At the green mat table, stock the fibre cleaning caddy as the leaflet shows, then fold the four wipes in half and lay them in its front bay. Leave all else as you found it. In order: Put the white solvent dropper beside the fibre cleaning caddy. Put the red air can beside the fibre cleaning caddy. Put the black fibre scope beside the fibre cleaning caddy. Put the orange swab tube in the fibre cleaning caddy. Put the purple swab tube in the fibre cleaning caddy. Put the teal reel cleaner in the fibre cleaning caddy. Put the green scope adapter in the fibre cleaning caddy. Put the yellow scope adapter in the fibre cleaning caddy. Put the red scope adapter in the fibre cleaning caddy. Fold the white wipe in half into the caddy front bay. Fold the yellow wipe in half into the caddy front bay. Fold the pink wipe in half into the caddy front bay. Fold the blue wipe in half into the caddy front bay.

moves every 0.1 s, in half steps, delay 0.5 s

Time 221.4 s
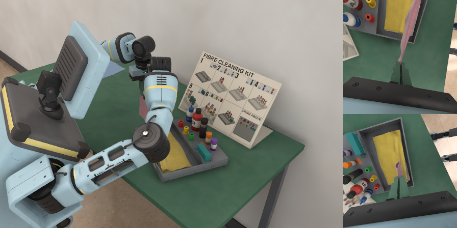C534 R500691519500600500408500462002e496664445 L484692561500600500408500462002e421665593

B504488495
B503490496
B502492497
B501495498
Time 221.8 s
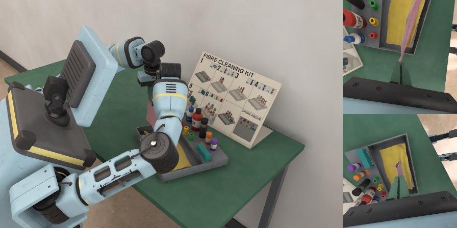C534 R506691510500600500407500464002e501664437 L491692552500600500407500464002e428665587

hold
hold
hold
hold
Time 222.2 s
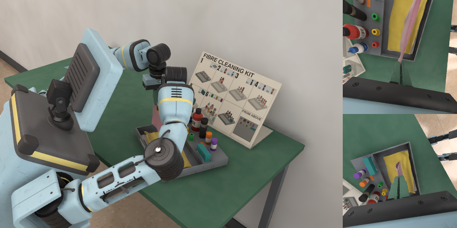C534 R511691503500600500406500465002e504664430 L497692546500600500406500465002e434665581

hold
hold
R506500501 L504500500
R512500503 L511500500
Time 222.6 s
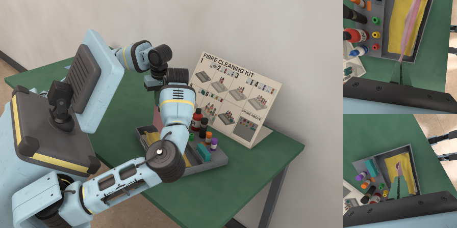C534 R512691502500600500406500465002e505664430 L498692545500600500406500466002e435665581

R520502504500498500500 L519502502500498500500
R524504504 L524504504500496500500
R529504504500498500500 L526504505500496500500
R529502504500496500500 L527502503
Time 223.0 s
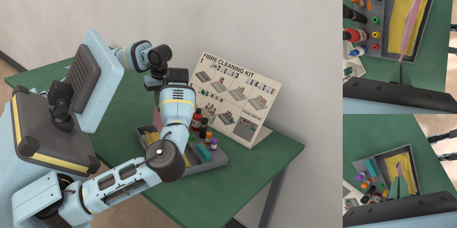C534 R512691502500600500406500465002e505664430 L498692545500600500406500466002e435665581

R529502504 L527502503500498500500
R528502506 L527504503500496500500
R528502506501498498500 L526506505
R526504505499496497500 L526508505501498498500
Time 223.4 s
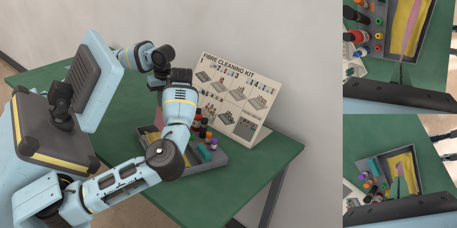C534 R516691503500600500406500465002e505664431 L501692545500600500407500464002e437665579

R527506503 L524510504501498498500
R526508505500498500500 L522514505
R524512506 L517518505
R522518505 L513522506
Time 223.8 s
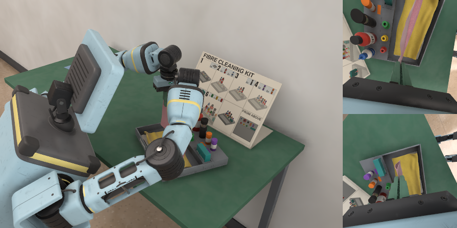C534 R523692504499600500407500463002e504665434 L508693546500600499408499462002e442666573

R517522505 L505524502502498496500
R511524505501500498500 L496522498502498495500e492506518
R500522500502500495500 L489518495503500493500e483498523
R489520495504500491500 L484514493504500491500e479500528
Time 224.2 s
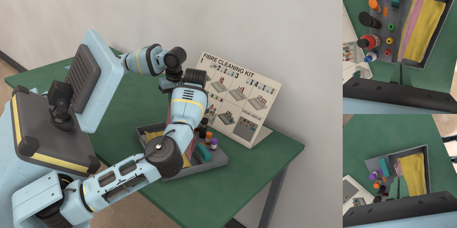C534 R528694505500600500408500461002e504666437 L513696547500600500408500461002e444667571

R482518492504500491500 L480512491505500489500
R480514491504500491500 L480512491505500489500
R480514491505500489500 L481514494505500489500
R482514492506500487500 L482516492505500489500
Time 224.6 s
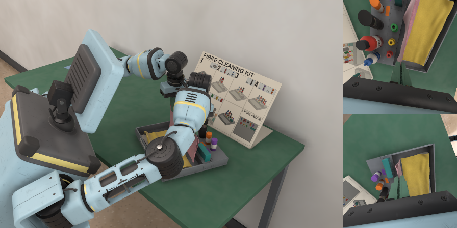C534 R532698506500600500408500461002e504668438 L514700547502600501408502460002e444669573

R482516492506500487500 L482516492506500487500
R482516492506500487500 L484516493506500487500
R482516492506500487500 L483516495506500487500
R482514492506500487500 L484516493505500489500
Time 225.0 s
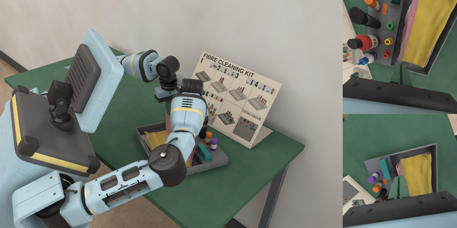C534 R528702505507600503408508461002e507670431 L510703546510599504409511460002e439669579

R482516492506500487500 L484514493505500489500
R484516493506500487500 L484514493506500487500
R484516493506500487500 L484516493506500487500
R482514492506500485500 L484516493506502487500
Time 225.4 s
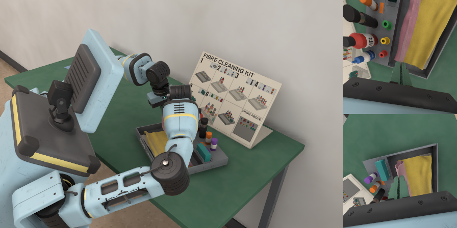C534 R524706503519598508410520461002e509671423 L506707544521597509411523461002e434671585

R482514492506500485500 L483514495506502487500e484500512
R484514493506500485500e498496484 L484514493506500485500e484496512
R484516493506500485500 L484514493506498485500
R484516493506500485500 L484514493506500485500
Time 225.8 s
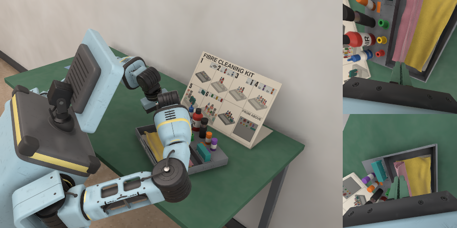C534 R520709501527595512412530462002e509672419 L502710542529595513413532462002e431672588

R482518492506500485500 L484516493506500485500
R484516493506500485500 L485516494506500485500
R484514493507500484500 L485516494506500485500
R484514493507500484500 L484514493506500485500
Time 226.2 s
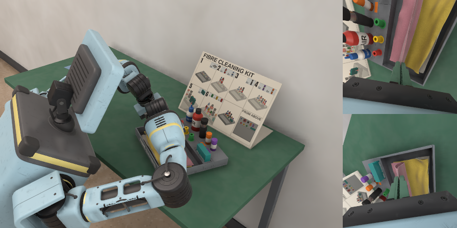C534 R516712499539590517417543464002e510672414 L498713541540590517418544464002e427672591

R482516492507500484500 L484514493507500484500
R484516493505500483500 L483514495507500484500
R485514494505500485500 L485514495506500485500
R487512494506500487500 L487512494506500487500
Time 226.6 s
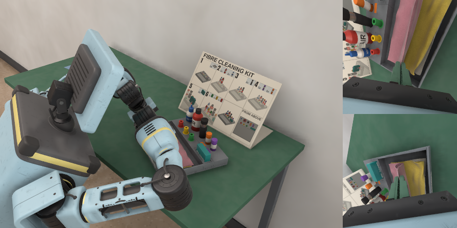C534 R513716498548585521422552466002e510672412 L495716539549584521423554466002e426673593

R489508495504500491500 L491508496504500491500
R493506497503500493500 L493506497502500495500
hold
hold
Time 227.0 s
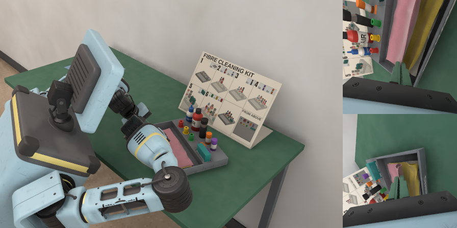C534 R509719496559577525429564470002e510673412 L492719538559577525430564469002e425674594

R500500500
hold
R498500499500500500512 L500500500501500498512
hold
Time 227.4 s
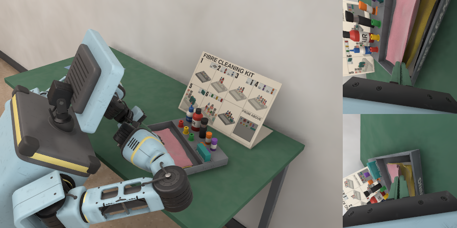C534 R507721495565571528435570472002e510674413 L489721537565571527435570472002e426675594

L500500500
hold
hold
hold
R496494498 L495494498e496488498
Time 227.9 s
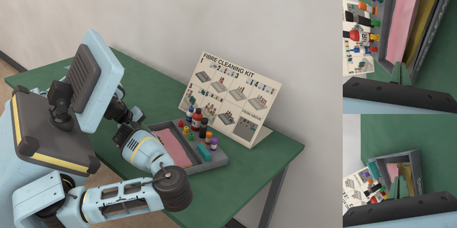C534 R506721495565571528435571472007e510674414 L489722537565571528435571472006e426676594

R491486496500500500503 L489486495501500503503
R484476493499500502500e493476497 L484476491500500504500
R480470491497500507504 L482468490497500507504
R487466494493500516500 L489466495493500516500
R497466497489500526504 L496468498489500526504
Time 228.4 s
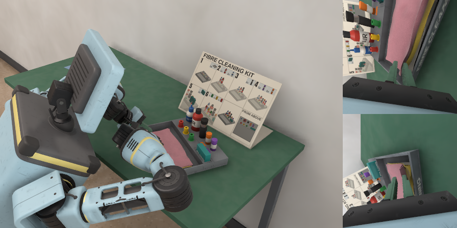C534 R506721495565571528435571472014e510674414 L489722537565571528435571472014e426676594

R504468502487500529500 L503468499487500529500
R504470502487500529500 L504470502487500529500
R504472502487500529500 L504472502487500529500
R505476502487500529504 L504476502487500529504
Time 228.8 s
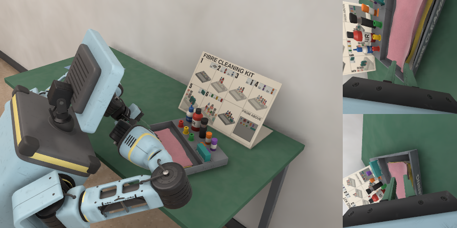C534 R503715494562574527432568471020e509669412 L486716535562574527432567471020e424670593

R505480502487500529500 L506478501487500529500
R505480502487500529500 L508480501487500529500
R507482503487500529500 L507482503487500529500
R507482503487500529503 L507482503487500529503e519494482
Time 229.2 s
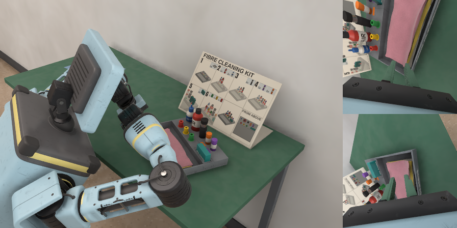C534 R503708494544588519420548465024e508667412 L486709535544588519419548465024e424668592

R505484502489500526500 L505484502491500526500
R505486502490500524500 L505486502492500523500
R504490502492500518500 L504490502492498518500
R504494502495500511500 L504492502494498513500
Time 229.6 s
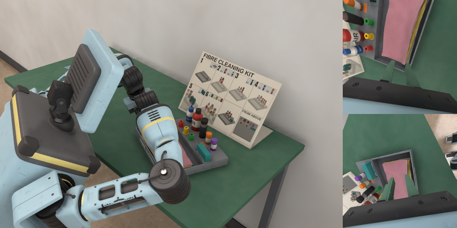C534 R504704494523597510411525461028e508668415 L487704535523597510411525462028e428668589

R502496501498500505500 L502496501498500505500
L500498500
hold
hold
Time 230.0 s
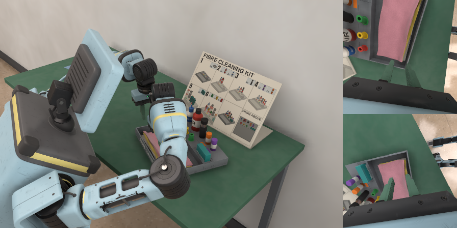C534 R506700495504600502408504460031e508668420 L489701536504600502408504461031e432667585

hold
hold
B500503501
B500506503
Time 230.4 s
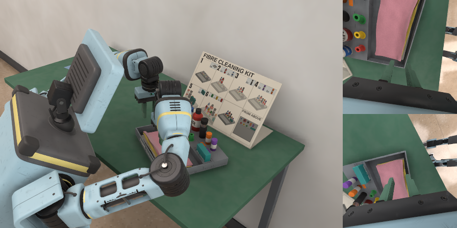C534 R506699495500600500408500460031e508668421 L489700536499600500408500460031e433667584

B501509504
B501511504
B501513505
B501515507
B501518508
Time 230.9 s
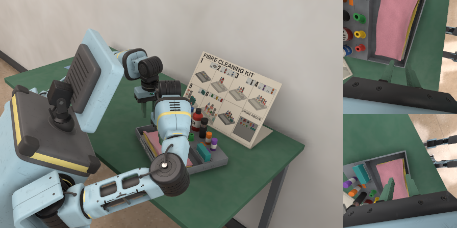C534 R505699496500600500408500460031e508668423 L488700537500600500408500460031e432667586

B501520508
B501522509
B501524510
B501525511
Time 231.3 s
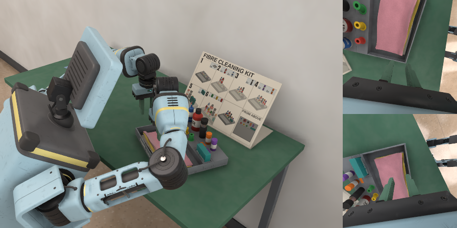C534 R503699502500600500409500458031e507668428 L486700543500600500409500459031e429667590

B501527511
B502529512
B502531513
B502533514
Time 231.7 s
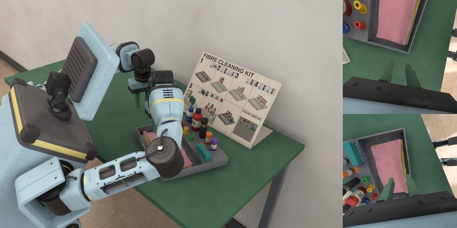C534 R498699516500600500410500456031e504668442 L479700556500600500410500456031e421667602

B501534514
B501535515
B502536515
B502537515
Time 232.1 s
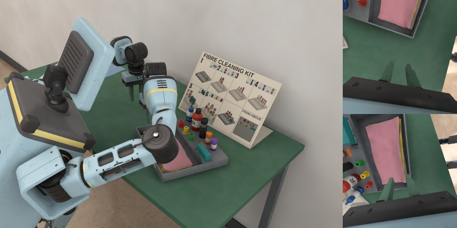C534 R492699532500600500412500452031e500668459 L471700572500600500412500453031e411667615

B502538516
B502539517
B502539517
B501539516
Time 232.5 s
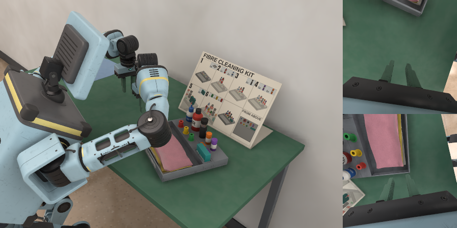C534 R484699548500600500414500449031e496668473 L462700587500600500414500449031e401667626

B501540516
B502540517
B502540517
B502539517
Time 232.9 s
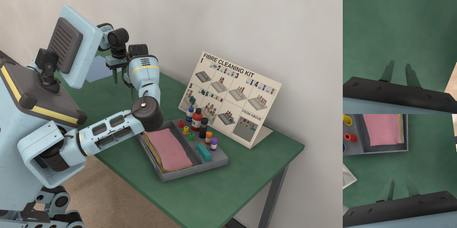C534 R473699569500600500417500445031e489668494 L449700607500600500416500445031e387667643

B502539516
B502539516
B502538516
B502537516
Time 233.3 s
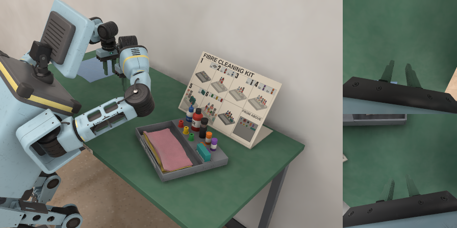C534 R459699592500600500420500440031e478668521 L433700629500600500420500440031e367667663

B501536515
B501535515
B502534514
B502533514
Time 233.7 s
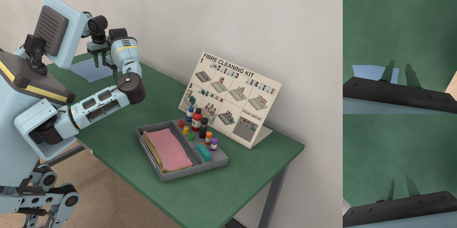C534 R446699612500600500423500436031e469668541 L418700647500600500423500436031e351667677

B502532513
B501530513
B501528512
B501526511
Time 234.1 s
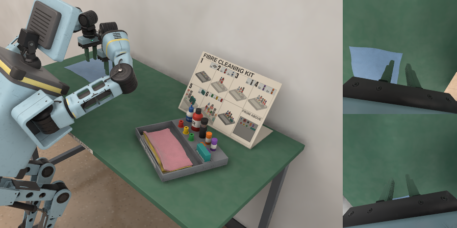C534 R433699629500600500426500433031e459668560 L404700662500600500426500433031e335667690

B502524510
B502522509
B501520508
B501518508
